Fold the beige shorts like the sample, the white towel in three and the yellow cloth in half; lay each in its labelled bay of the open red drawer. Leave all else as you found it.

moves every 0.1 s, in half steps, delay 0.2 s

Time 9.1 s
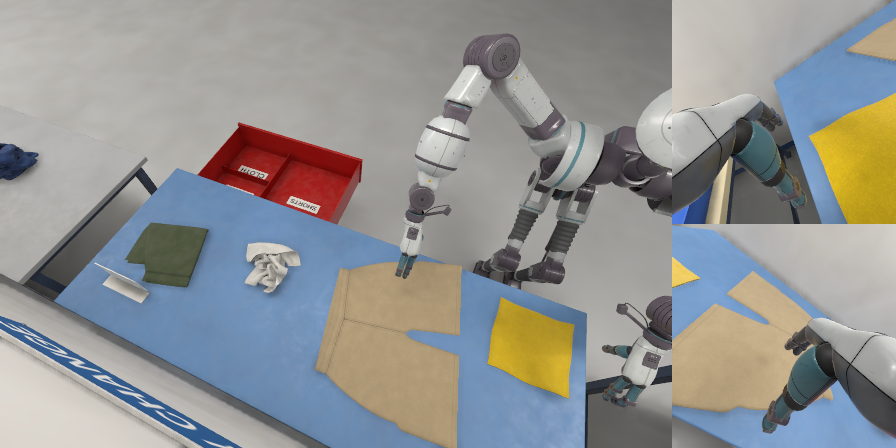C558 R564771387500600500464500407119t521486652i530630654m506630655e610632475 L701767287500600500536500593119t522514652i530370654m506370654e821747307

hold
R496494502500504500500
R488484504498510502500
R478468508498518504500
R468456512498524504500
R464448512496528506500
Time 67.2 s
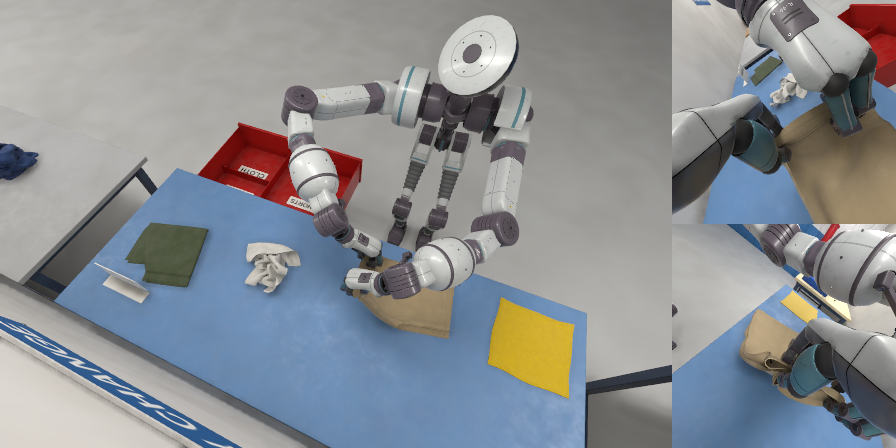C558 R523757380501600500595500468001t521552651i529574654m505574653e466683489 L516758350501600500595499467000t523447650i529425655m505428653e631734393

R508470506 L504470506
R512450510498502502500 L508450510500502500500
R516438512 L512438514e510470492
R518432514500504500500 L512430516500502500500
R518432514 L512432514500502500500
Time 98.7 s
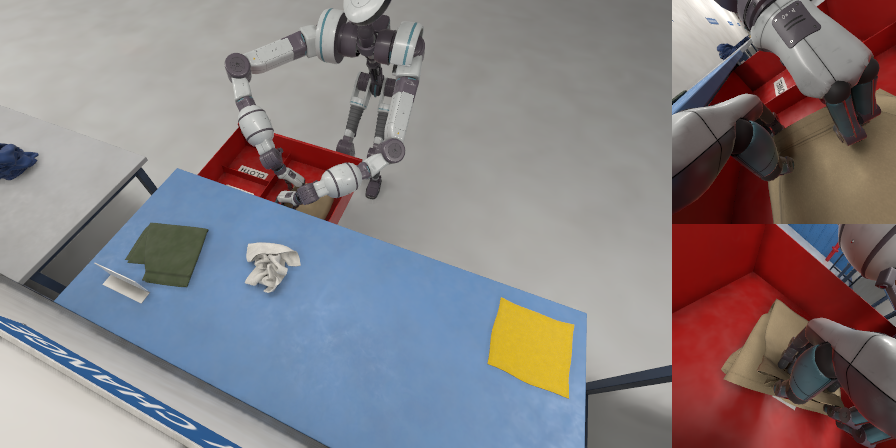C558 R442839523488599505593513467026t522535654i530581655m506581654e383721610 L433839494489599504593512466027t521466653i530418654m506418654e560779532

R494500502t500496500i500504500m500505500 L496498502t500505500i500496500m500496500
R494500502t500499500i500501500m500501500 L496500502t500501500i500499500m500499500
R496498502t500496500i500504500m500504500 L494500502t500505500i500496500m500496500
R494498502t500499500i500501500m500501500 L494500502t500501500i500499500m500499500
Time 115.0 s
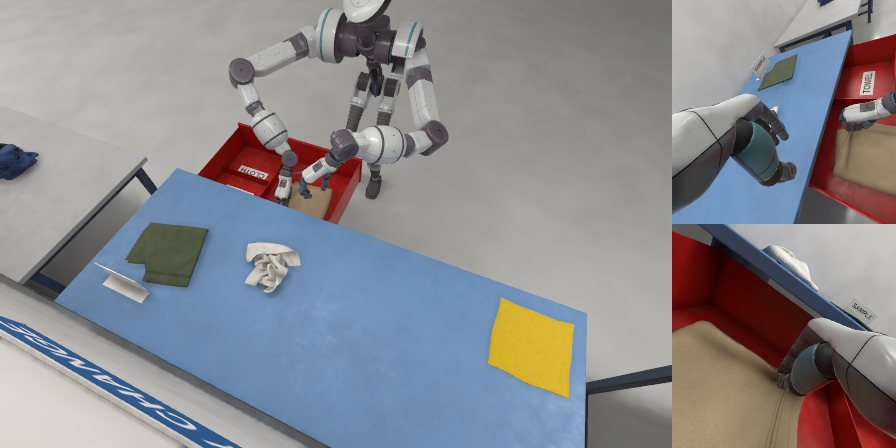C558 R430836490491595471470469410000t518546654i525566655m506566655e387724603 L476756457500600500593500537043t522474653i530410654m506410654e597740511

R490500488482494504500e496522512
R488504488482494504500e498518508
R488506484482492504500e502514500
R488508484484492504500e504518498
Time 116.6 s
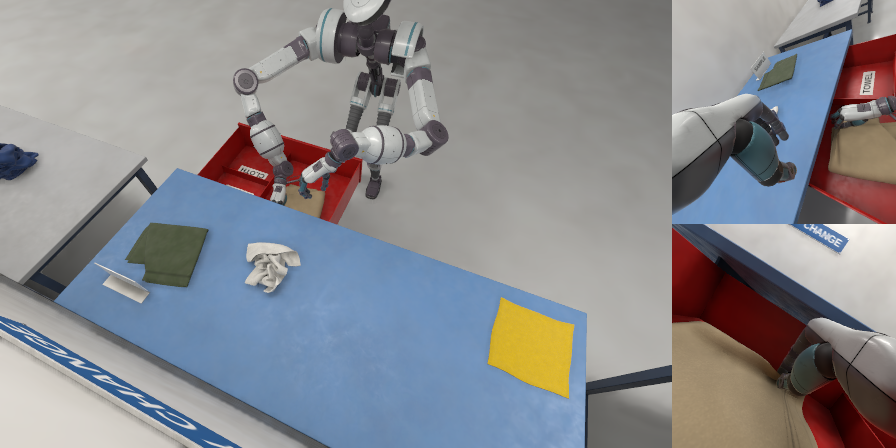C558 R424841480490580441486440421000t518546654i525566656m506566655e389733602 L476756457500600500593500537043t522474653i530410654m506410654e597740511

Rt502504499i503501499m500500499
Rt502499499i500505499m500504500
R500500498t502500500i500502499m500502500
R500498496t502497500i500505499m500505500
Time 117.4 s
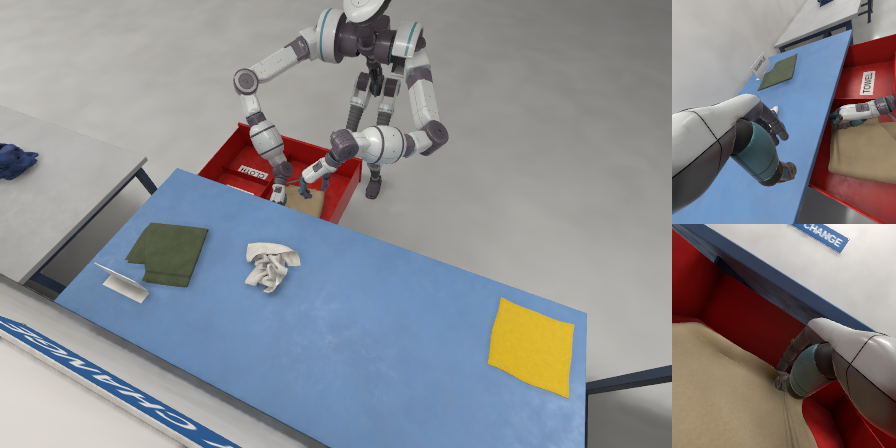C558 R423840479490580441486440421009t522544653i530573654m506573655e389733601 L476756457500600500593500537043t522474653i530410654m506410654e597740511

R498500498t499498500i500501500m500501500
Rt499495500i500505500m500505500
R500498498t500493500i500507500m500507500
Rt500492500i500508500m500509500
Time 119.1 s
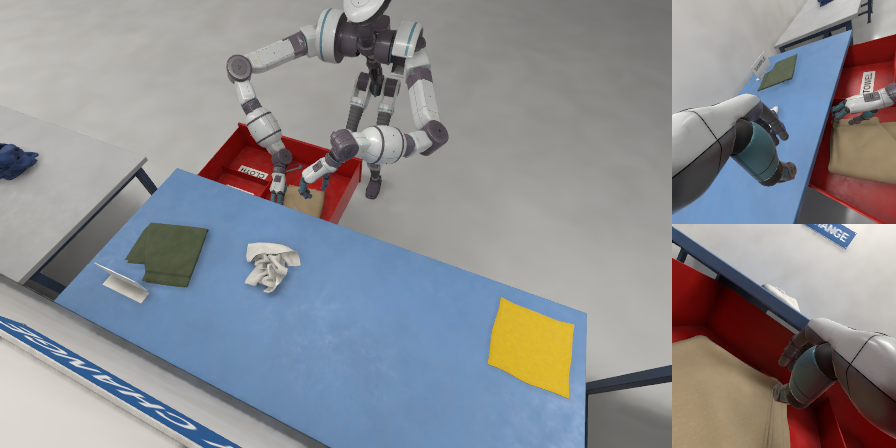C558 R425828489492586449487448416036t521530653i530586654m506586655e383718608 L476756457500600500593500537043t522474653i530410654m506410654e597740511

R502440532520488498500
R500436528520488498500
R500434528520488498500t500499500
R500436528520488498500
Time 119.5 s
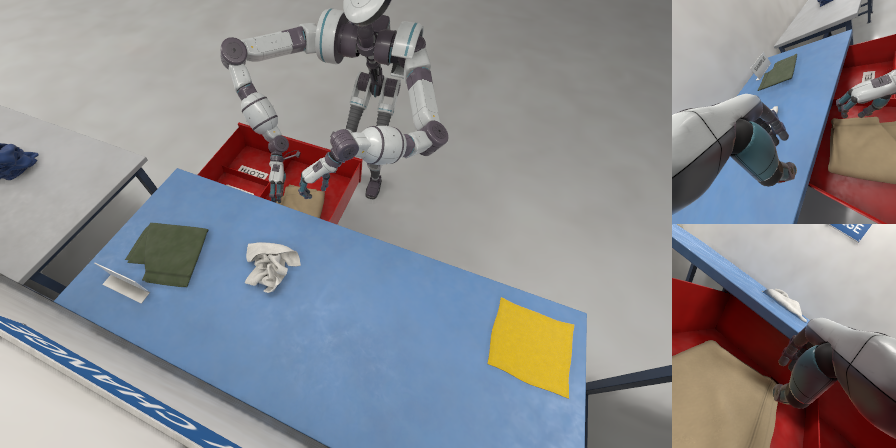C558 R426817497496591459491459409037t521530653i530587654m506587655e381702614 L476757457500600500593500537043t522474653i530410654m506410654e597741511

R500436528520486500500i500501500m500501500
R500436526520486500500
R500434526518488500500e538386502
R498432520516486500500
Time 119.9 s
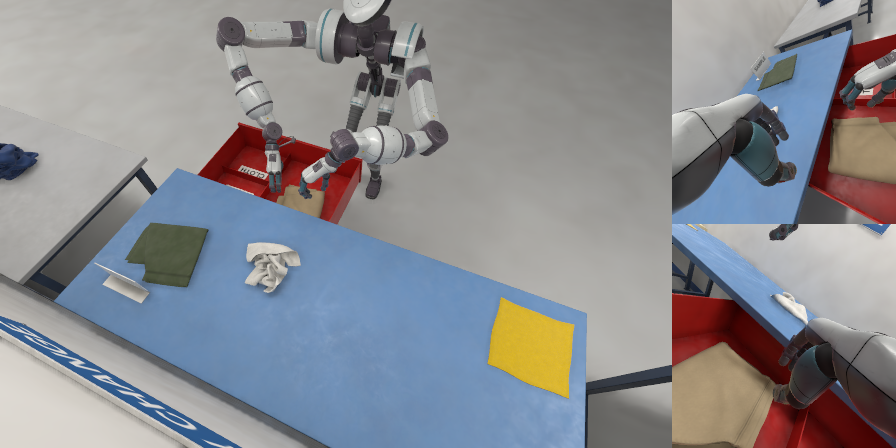C558 R426804504500596471499471404038t521529653i530587654m506587655e382683619 L476756457500600500593500537043t522474653i530410654m506410654e597740511

R496430514514484502500t500499500
R496432512514482502500
R496430512512482502500
R496430512512484504500
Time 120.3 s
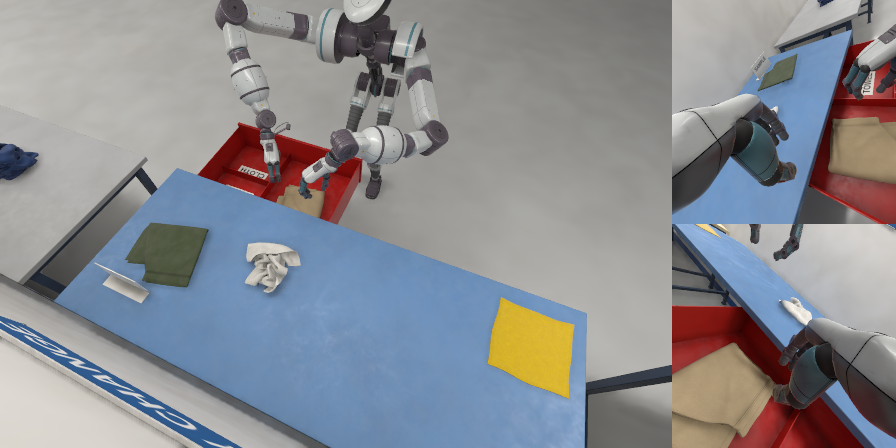C558 R426790509502598481510481402039t521529653i530588654m506588655e389663620 L476756457500600500593500537043t522474653i530410654m506410654e597740511

R496434510512484504500m500501500
R498446506510488502500
R498462504506492500500
R498474504504492500500e516478506
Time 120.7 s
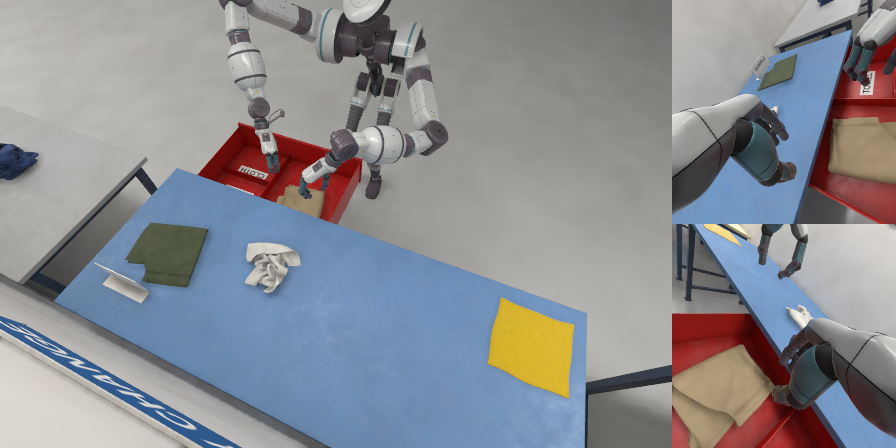C558 R426776512502599489522489403039t521528653i530588654m506588655e399646622 L476756457500600500593500537043t522474653i530410654m506410654e596740511

R496476504504492502500e508484508
R496476504506494502500e508484510
R498464506506492502500e510480514
R500448510508488502500i500501500e510476524
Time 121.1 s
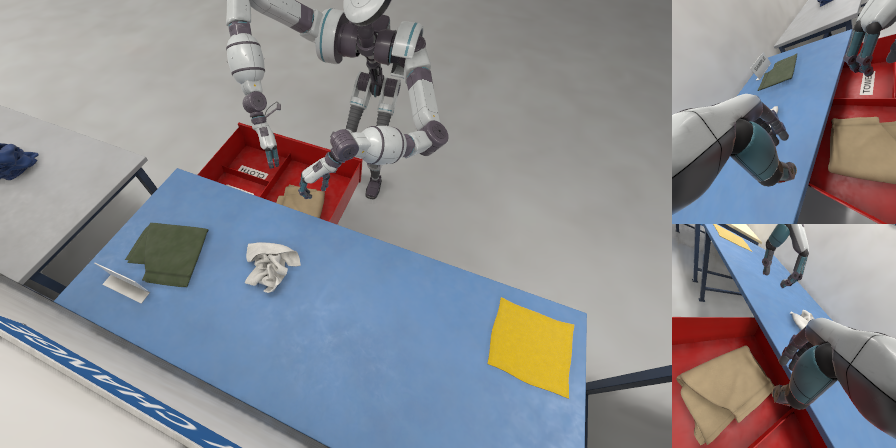C558 R425769514501600493528493404040t521528653i530588654m506589655e403639624 L476756457500600500593500537043t522474653i530410654m506410654e597740511

R498440510508486502500
R498454510508488500500
R498472506506494500500e502494512
Re500498506
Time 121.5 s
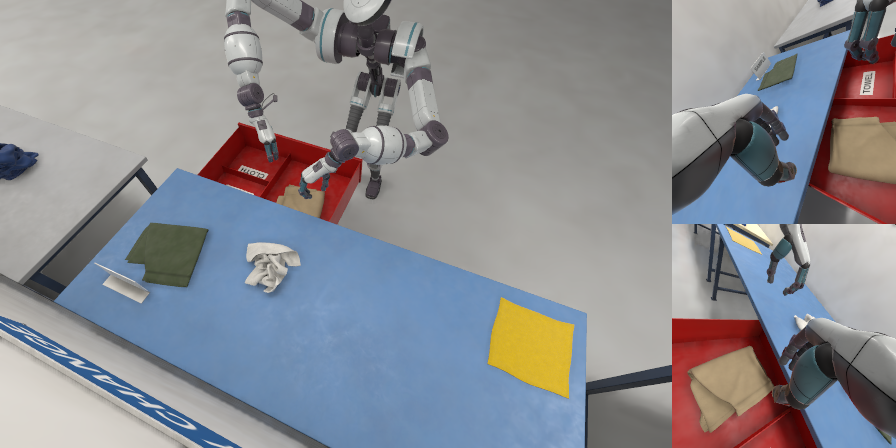C558 R425759516500600498536498407040t521528653i530589654m506589655e405635629 L476756457500600500593500537043t522474653i530410654m506410654e597740511

hold
hold
hold
hold
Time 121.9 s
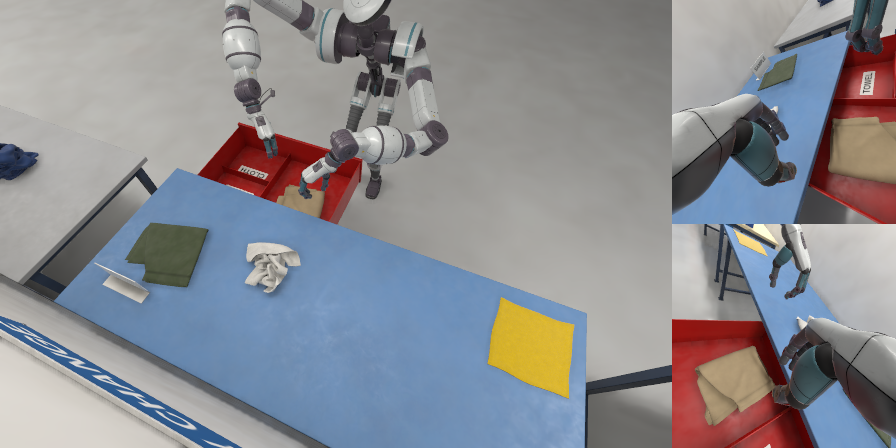C558 R425757516500600500538500407040t521528653i530589655m506589655e405635630 L476756457500600500593500537043t522474653i530410654m506410654e597740511

R498500500500498500500
R496498500498498500500
R492498502498498502500
R490496506498498502500
R488494506496498502500
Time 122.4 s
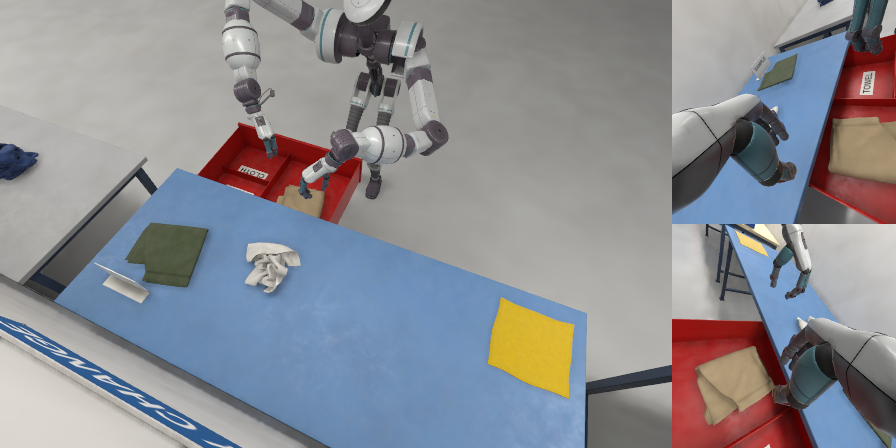C558 R424756516500600500538499408040t521528653i530589655m506589655e404635630 L476756457500600500593500537043t522474653i530410654m506410654e597740511

R484494506494498502500
R480494508494496504500
R476494510494496504500
R474494510494496506500
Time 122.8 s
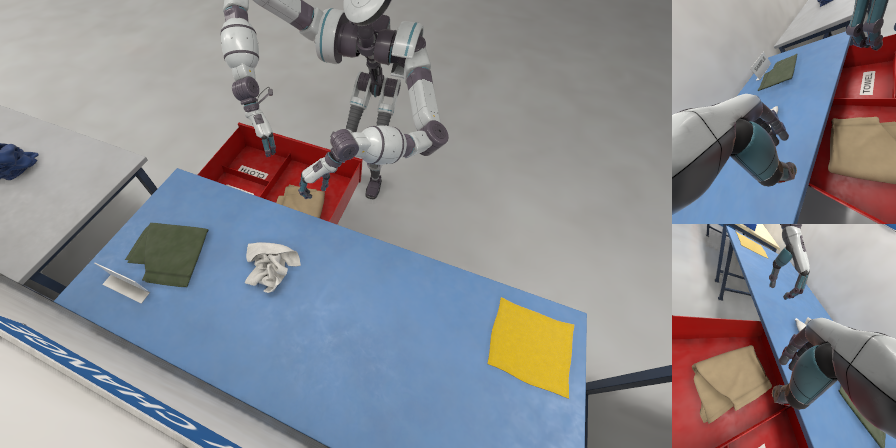C558 R421755517498600496540497408040t521528653i530589655m506589655e401636634 L476756457500600500593500537043t522474653i530410654m506410654e597740511

R472492512492494506500
R472492512492494506500
R468492514492494506500
R468492516490494508500
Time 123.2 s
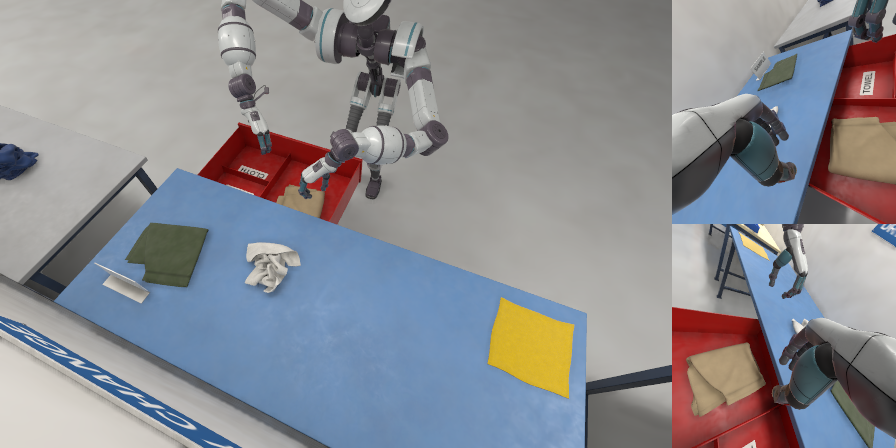C558 R416754519495600491543494410040t521528653i530589655m506589655e399637639 L476756457500600500593500537043t522474653i530410654m506410654e597740511

R466492516488492508500
R466492518488492510500
R464492518488492510500
R464492518488492510500
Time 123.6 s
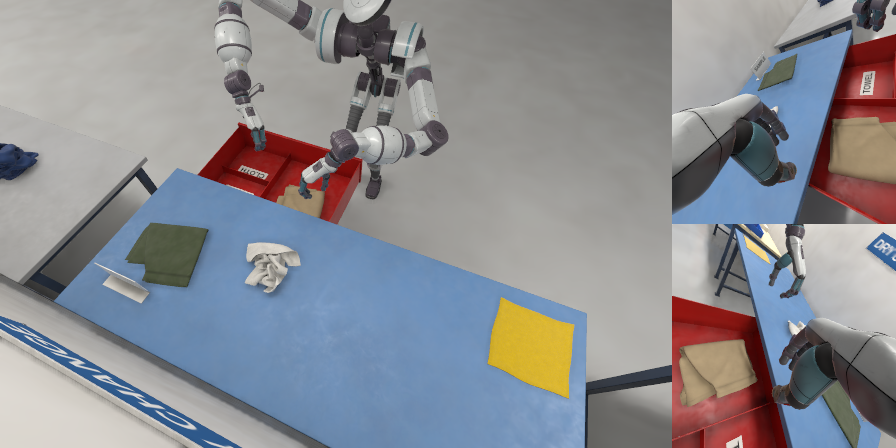C558 R410752522490598484548490413040t521528653i530589655m506589655e394641647 L476756457500600500593500537043t522474653i530410654m506410654e597740511

R462496520488492510500e478524548
R462496520486492512500e478526550
R464494520484490512500e478530552
R466496522484490512500e476536554
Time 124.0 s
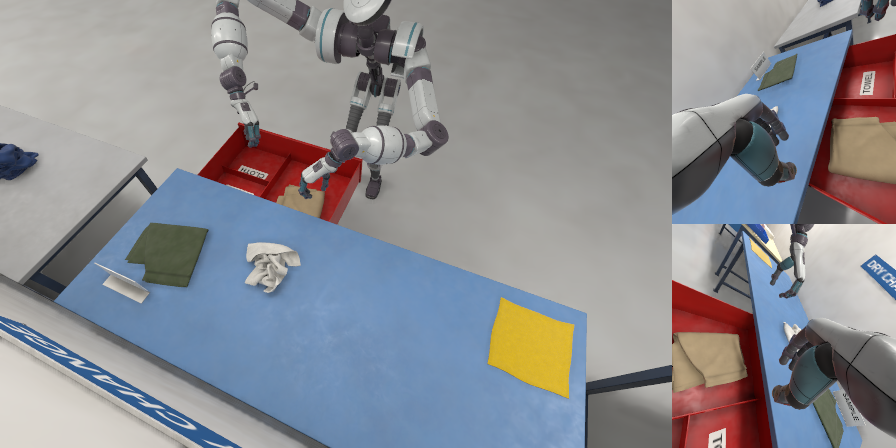C558 R401750526484595473555486418040t521528653i530589655m506589655e388647660 L476756457500600500593500537043t522474653i530410654m506410654e597740511

R466498522484490514500e476542556
R468500520484490514500
R468500520484490514500
R470500518482490516500
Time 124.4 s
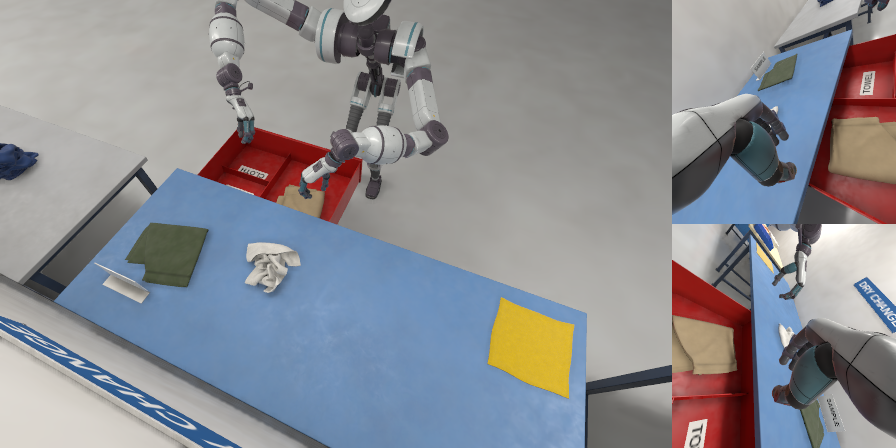C558 R394749529478590462561482423040t521528653i530589655m506589655e384653669 L476756457500600500593500537043t522474653i530410654m506410654e597740511

R474502516482490518500
R478504516480490518500
R480506514480490518500
R482506512480490518500
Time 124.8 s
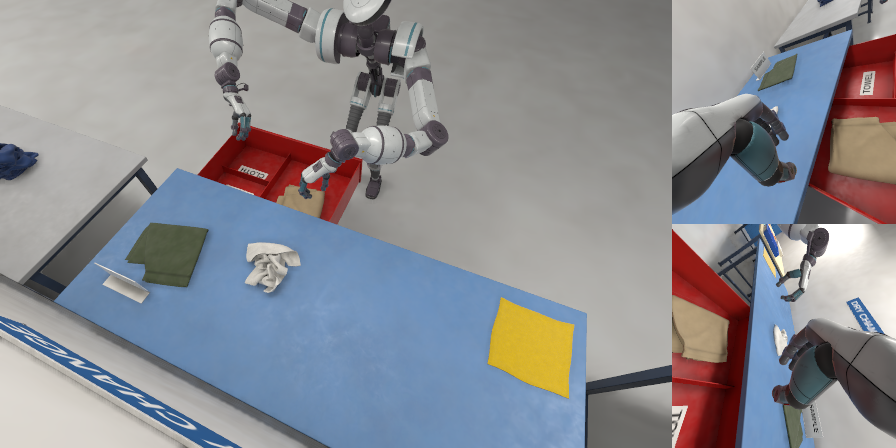C558 R387749533471580447570480431040t521528653i530589655m506589655e378668683 L476756457500600500593500537043t522474653i530410654m506410654e597740511

R486504510480490518500
R492504508478490520500e490570540
R496504504476492520500e490578538
R498504500476492520500
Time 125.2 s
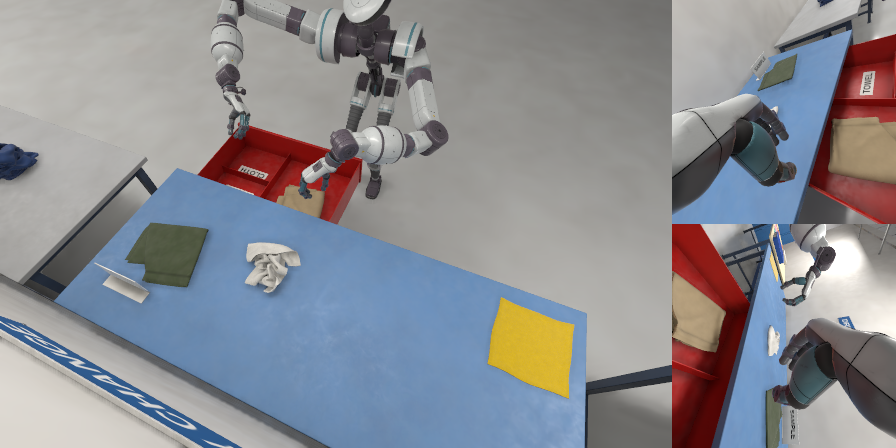C558 R384749534466567434577480440040t521528653i530589655m506589655e375684693 L476756457500600500593500537043t522474653i530410654m506410654e597740511

R500502498476492520500
R502500494476494520500
R504494490474496518500
R502488486474498516500e502592512
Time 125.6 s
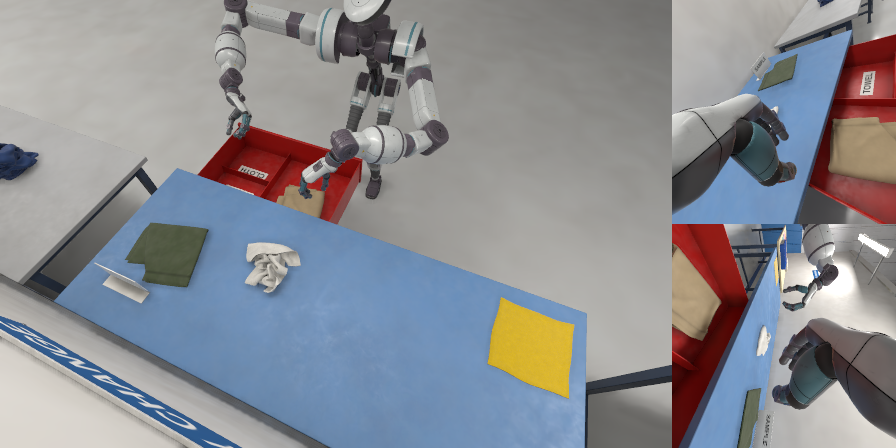C558 R383749534462548421584482448040t521528653i530589655m506589655e374703700 L476756457500600500593500537043t522474653i530410654m506410654e597740511

R500482480474502510500e502588506
R494480476476504502500e502582496
R490476472478506496500e504580488
R488472470482508492500
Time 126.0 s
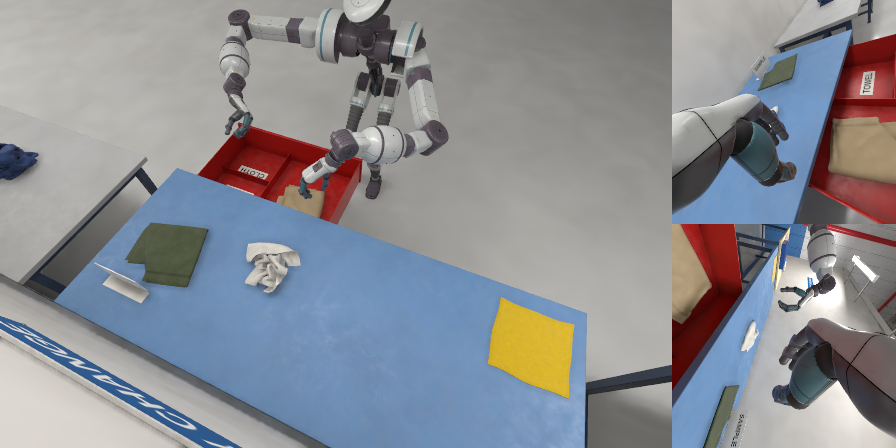C558 R383746531459532415586482452040t521528653i530589655m506589655e374717701 L476756457500600500593500537043t522474653i530410654m506410654e597740511

R488474470484508490500
R490478468486506488500
R488474466486506486500
R490474464488506484500
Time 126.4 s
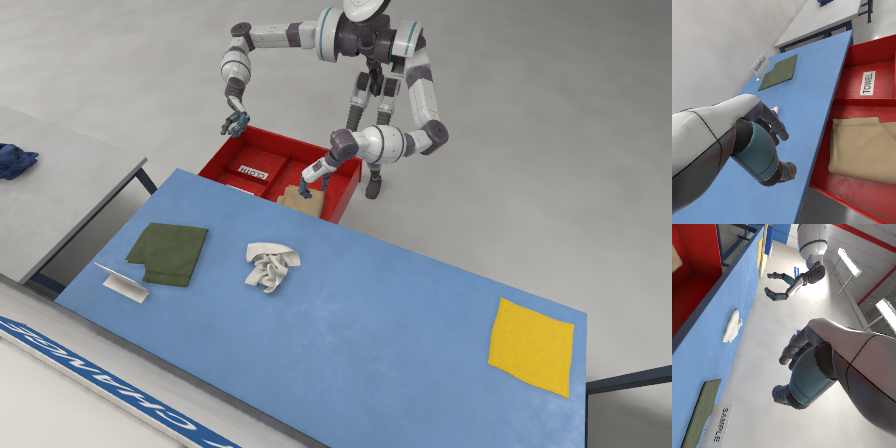C558 R381739524455521413581470451040t521528653i530589655m506589655e374733696 L476756457500600500593500537043t522474653i530410654m506410654e597740511

R496474462488504484500
R500470460488504486500
R504472458490504486500e500538454
R508470454490502488500e500536448
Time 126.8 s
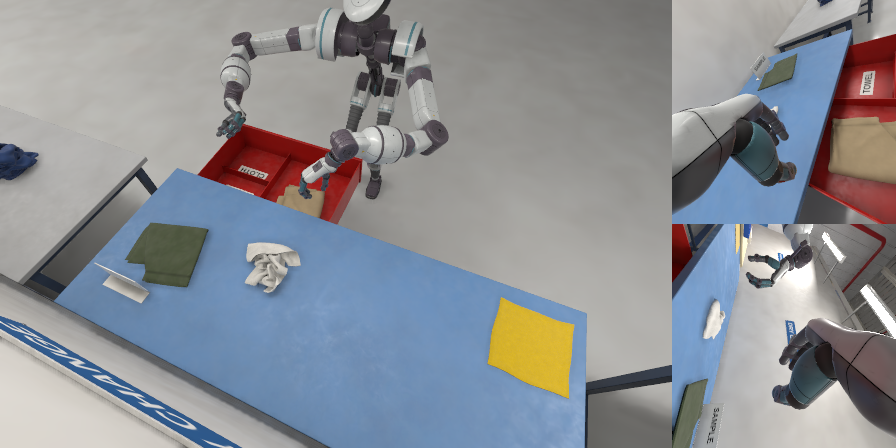C558 R379734516455519413575456451040t521528653i530589655m506589655e374740688 L476756457500600500593500537043t522474653i530410654m506410654e597740511

R510470452490502488500e500532444
R512466450490502488500e500522444
R514466452492500486500e500518444
R514466450494500486500e500514442
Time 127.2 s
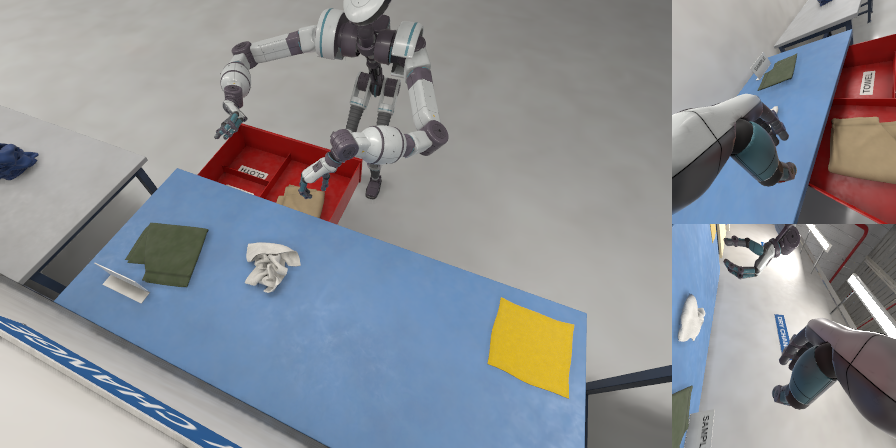C558 R380727507455517413570446453040t521528653i530589655m506589655e374746677 L476756457500600500593500537043t522474653i530410654m506410654e597740511

R508470448496502482500e500508440
R500472446498506478500e500502440
R486480446502508472500e502502438
R472490448506512466500e502498440
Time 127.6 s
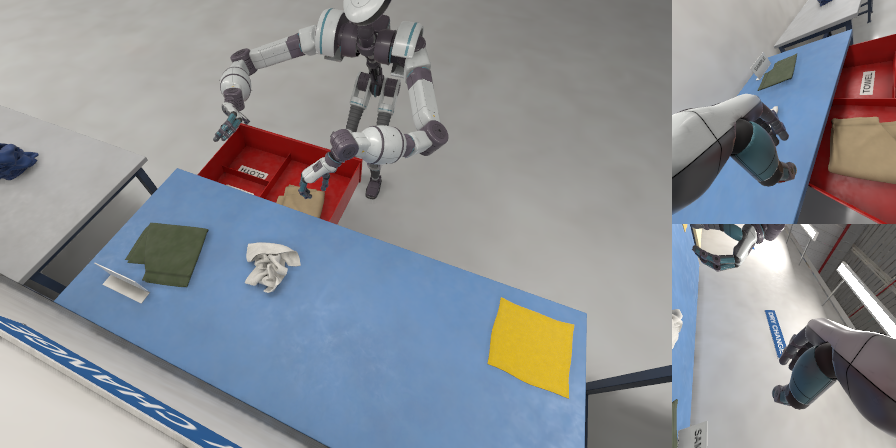C558 R383721497456519412564438455040t521528653i530589655m506589655e374747668 L476756457500600500593500537043t522474653i530410654m506410654e597740511

R456502450510516460500e502492444
R446516458514520456500e502490450
R446528466518520454500e502490458
R450538474520518454500e502490462
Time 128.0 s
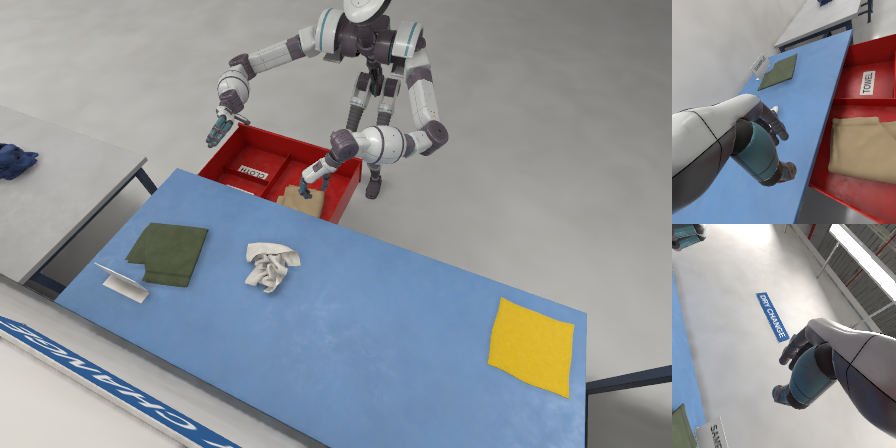C558 R377720486455533417544427447040t521528653i530589655m506589655e374747655 L476756457500600500593500537043t522474653i530410654m506410654e597740511

R456542478522516456500e500484466
R464546482524516458500e500482470
R474546486524514460500e502484466
R482544488524512462500e504486466
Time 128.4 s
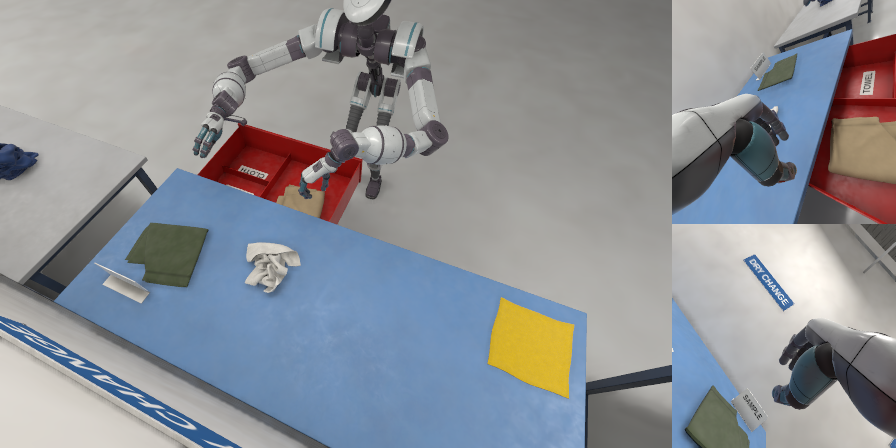C558 R366729480461561431508427432040t521528653i530589655m506589655e374743645 L476756457500600500593500537043t522474653i530410654m506410654e597740511

R492544486526508464500e504484464
R504542484528504468500e506486458
R514542484528502474500
R526538480530498478500
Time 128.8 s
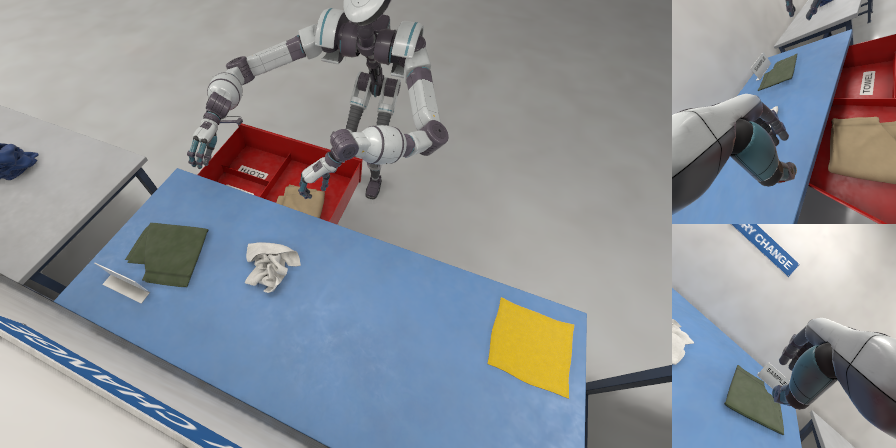C558 R364739477476581446485442420040t521528653i530589655m506589655e375740637 L476756457500600500593500537043t522474653i530410654m506410654e597740511

R536534476530492482500
R548532472530486486500
R552528472528482490500
R554522472526480494500
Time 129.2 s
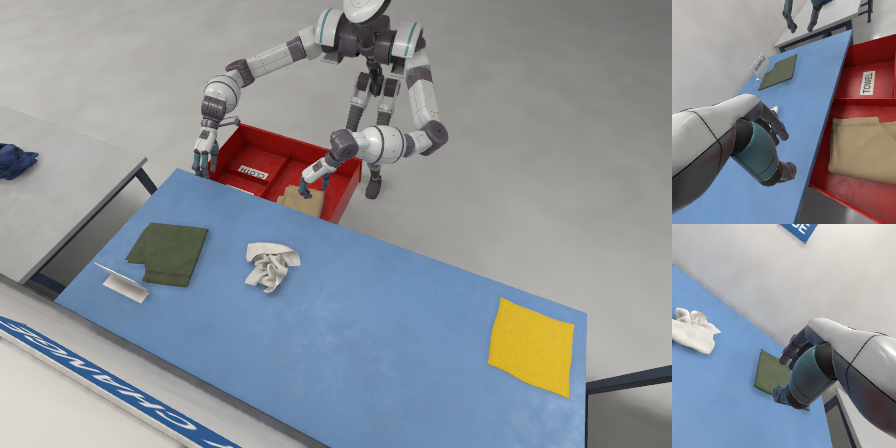C558 R369747474489592462480460410040t521528653i530589655m506589655e377738629 L476756457500600500593500537043t522474653i530410654m506410654e597740511

R554516476522480498500
R554510478518478500500
R552508480516478500500
R548506480516478500500e522482454
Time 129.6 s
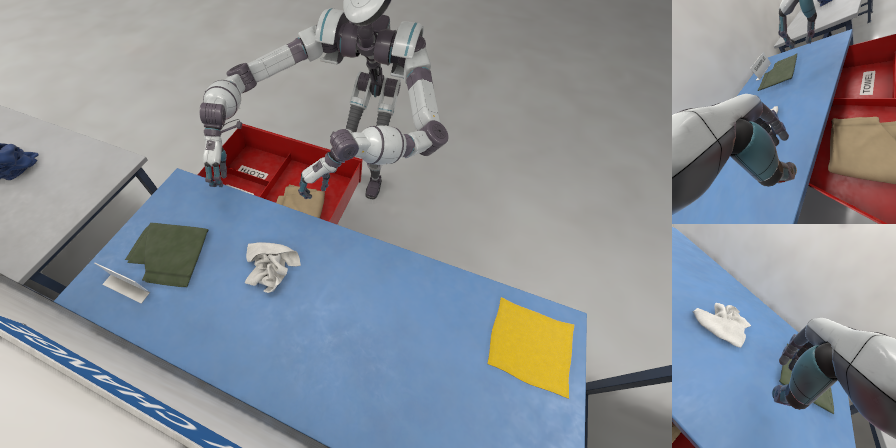C558 R382753469498598480493480402040t521528653i530589655m506589655e383736613 L476756457500600500593500537043t522474653i530410654m506410654e597740511

R546506482514480500500e520480458
R542500484512480500500
R540502488510482502500
R536498490508482502500
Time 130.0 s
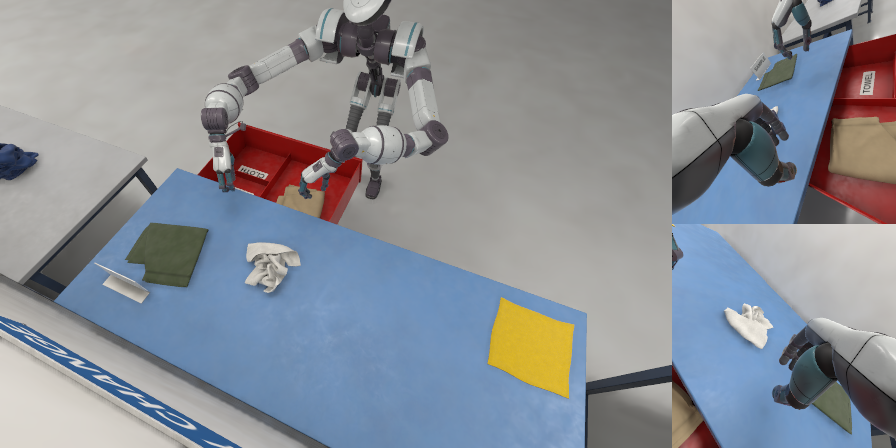C558 R392754465500600491509491401040t521528653i530589655m506589655e388732604 L476756457500600500593500537043t522474653i530410654m506410654e597740511

R534498490506484500500
R528498492506486500500
R526500494506488500500
R522498494504490500500
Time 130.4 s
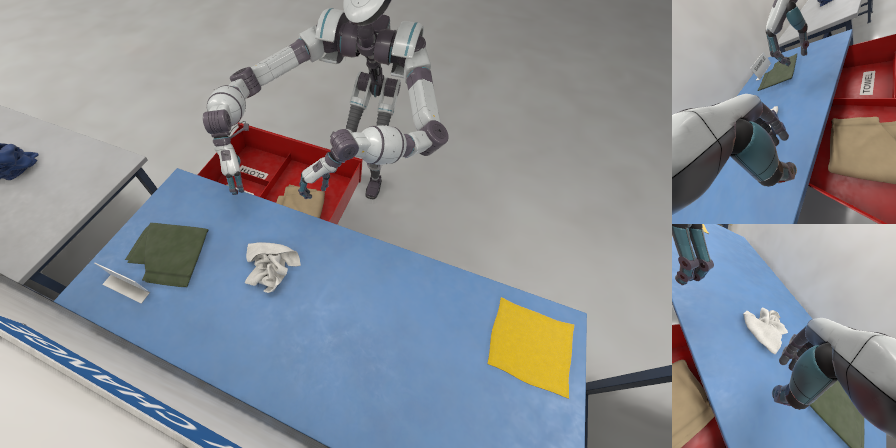C558 R399754464500600496520496402040t521528653i530589655m506589655e390731600 L476756457500600500593500537043t522474653i530410654m506410654e597740511

R516498494504492500500e508488488
R514496496502494500500
R510496498502494500500
R506502500
